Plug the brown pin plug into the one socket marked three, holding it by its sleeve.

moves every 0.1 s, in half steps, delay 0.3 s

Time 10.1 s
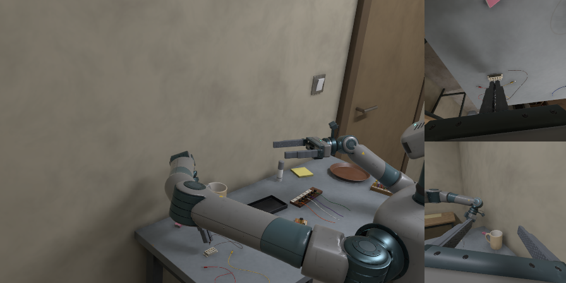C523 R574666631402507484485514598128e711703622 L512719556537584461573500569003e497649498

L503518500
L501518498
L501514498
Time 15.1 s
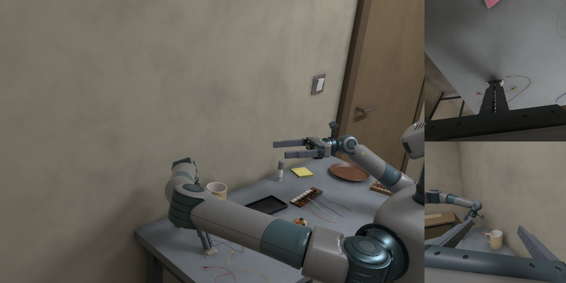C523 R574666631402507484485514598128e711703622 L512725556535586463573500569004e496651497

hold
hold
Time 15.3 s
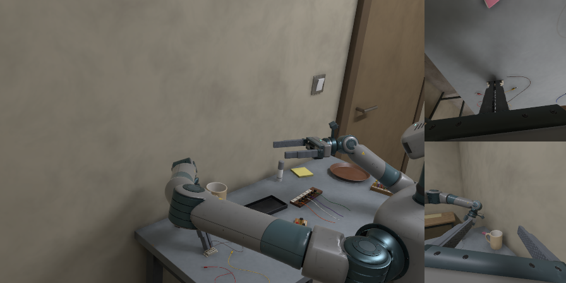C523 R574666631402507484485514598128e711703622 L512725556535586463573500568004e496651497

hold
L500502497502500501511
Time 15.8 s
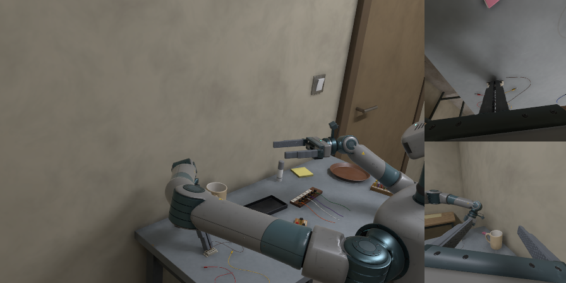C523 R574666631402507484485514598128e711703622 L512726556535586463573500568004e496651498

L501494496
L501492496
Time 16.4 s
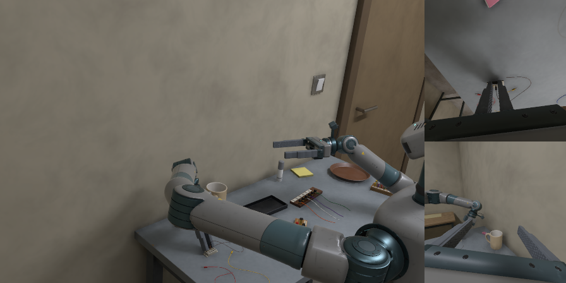C523 R573666631402507483485514598128e711703622 L512725556535586463573500568015e496651497

hold
L501496498
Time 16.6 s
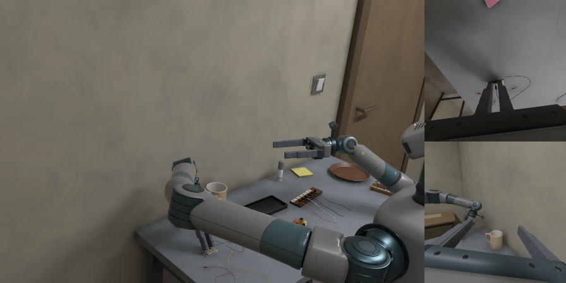C523 R573666631402507483485514598128e711703622 L512725556535586463573500568015e496650497

L500496500500500500485
hold
hold
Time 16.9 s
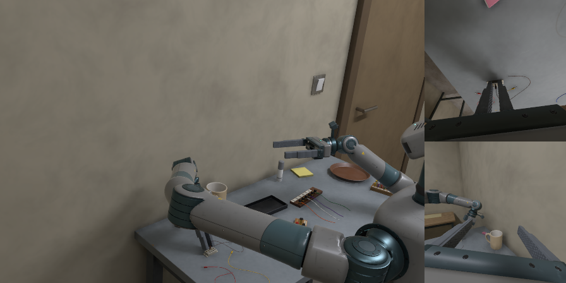C523 R574666631402507484485514598128e711703622 L512725556535586463573500568015e496650497

hold
hold
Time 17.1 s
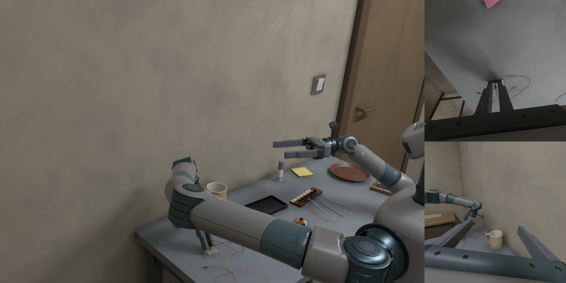C523 R574666631402507484485514598128e711703622 L512724556535586463573500568004e496650497

L501502498
L501504498
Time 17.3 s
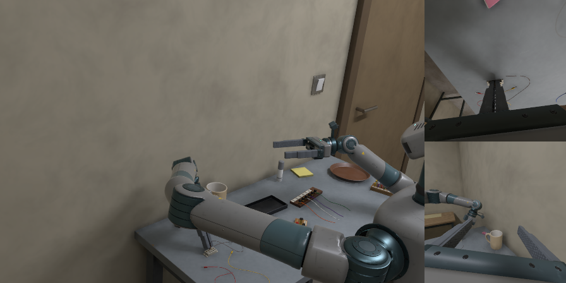C523 R574666631402507484485514598128e711703622 L512724556535586463573500568003e496650497

L501508498
L501512498
L501514498
L501516498
hold
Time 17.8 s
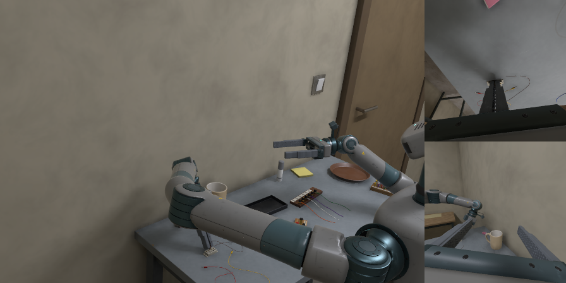C523 R574666631402507484485514598128e711703622 L512724556535586463573500568003e496651498

hold
L501502498
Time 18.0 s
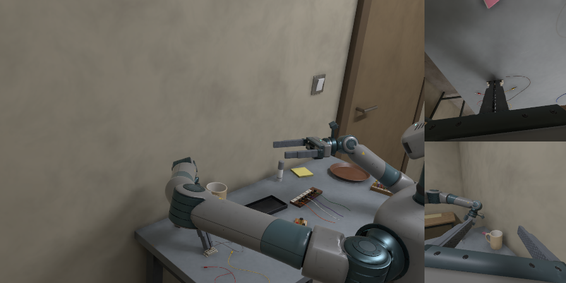C523 R574666631402507484485514598128e711703622 L512725556535586463573500568003e496651498

R500498497 L501498498
L501496498
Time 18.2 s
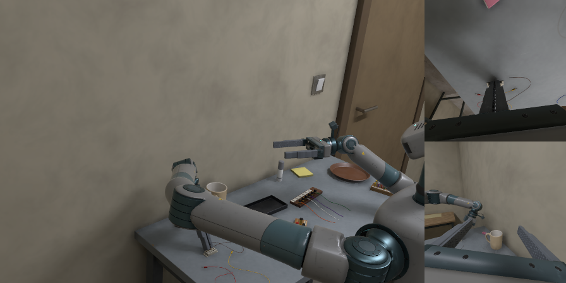C523 R574666631402507484485514598128e711703622 L512726556535586462573500568003e496651498

hold
hold
L501496498500498500521
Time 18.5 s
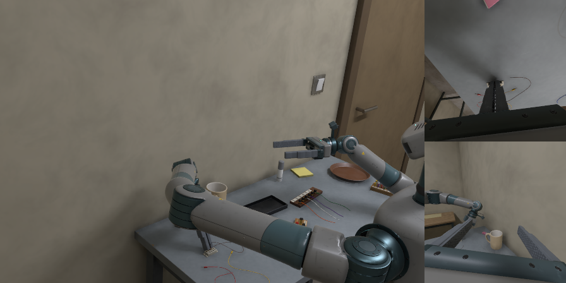C523 R573666631402507484485514598128e711703622 L512726556535586463573500568003e496651498

hold
hold
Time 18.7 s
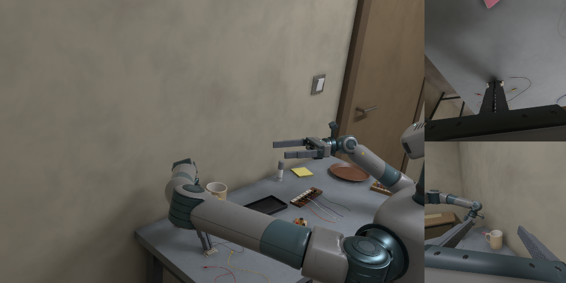C523 R573666631402507483485514598128e711703622 L512726556535586463573500568003e496651497

L500498497500500500500
L500494497
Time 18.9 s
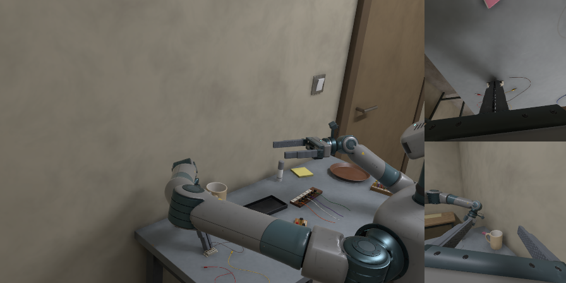C523 R573666631402507484485514598128e711703622 L512725556535586463573500569023e496651497

L498484499
L495464504
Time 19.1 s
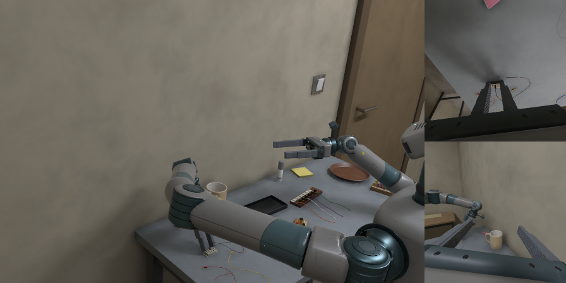C523 R574666631402507484485514598128e711703622 L512725556535586463572500569024e496651497

L493442507
L490424510
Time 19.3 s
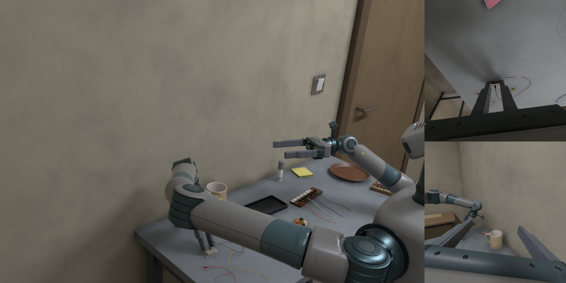C523 R573666631402507484485514598128e711703622 L512725556535586463573500569024e496651497

L487412511
L487416511e517444517
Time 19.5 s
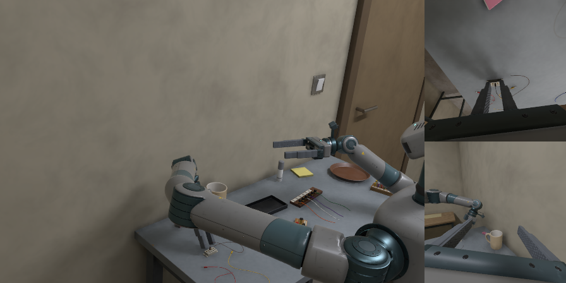C523 R573666631402507484485514598128e711703622 L512721557535586463573500569024e496649498

L490428507e518446520
L494448505
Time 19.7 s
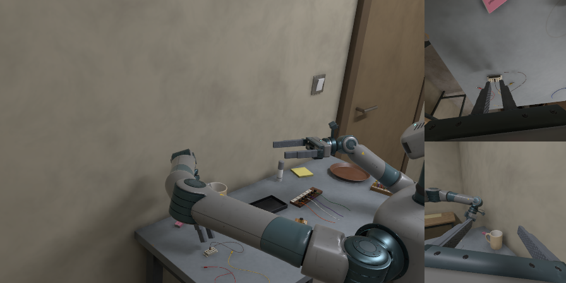C523 R573666631402507483485514598128e711703622 L511715558535586463573500569024e497646498

hold
L498484499
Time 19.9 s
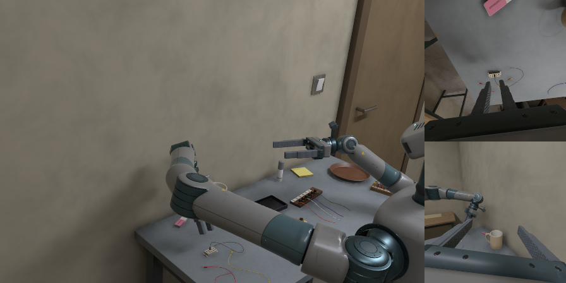C523 R573666631402507484485514598128e711703622 L510708559535586463573500569024e498641499

L500494497
hold
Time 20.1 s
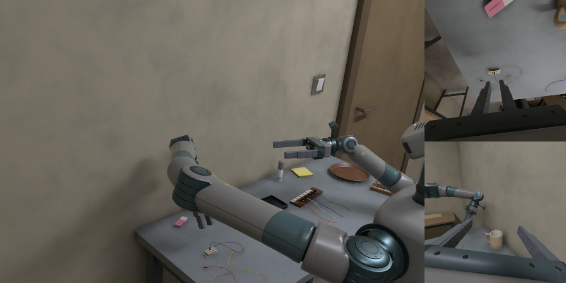C523 R574666631402507484485514598128e711703622 L509705559535586463573500569024e499638500

hold
hold
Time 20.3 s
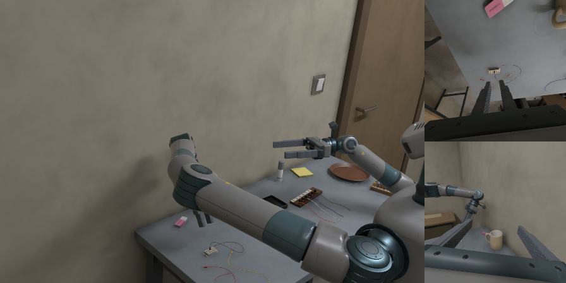C523 R573666631402507484485514598128e711703622 L509705559535586463573500569024e499638500

hold
hold
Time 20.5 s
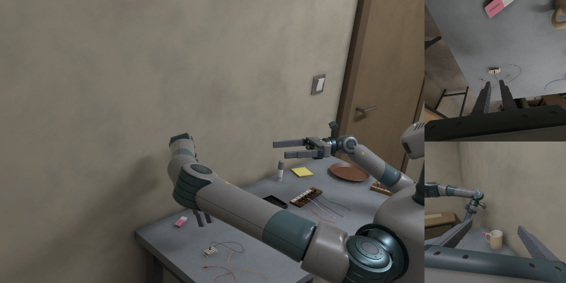C523 R573666631402507484485514598128e711703622 L509705559535586463573500569024e499638500

hold
hold
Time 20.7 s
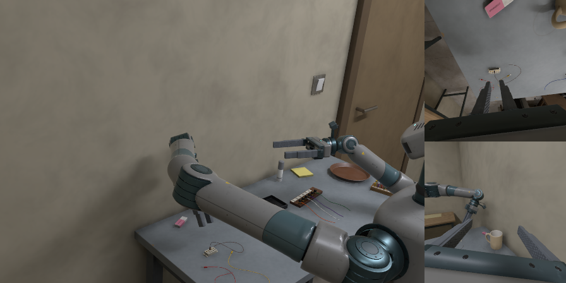C523 R573666631402507484485514598128e711703622 L509705559535586463573500569024e499638500

hold
hold
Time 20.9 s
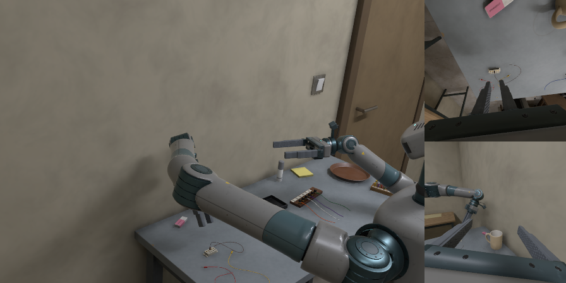C523 R573666631402507484485514598128e711703622 L509705559535586463573500569024e499638500

hold
hold
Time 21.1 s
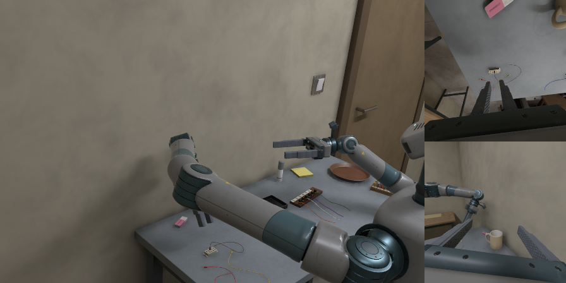C523 R573666631402507484485514598128e711703622 L509705559535586463573500569024e499638500

done
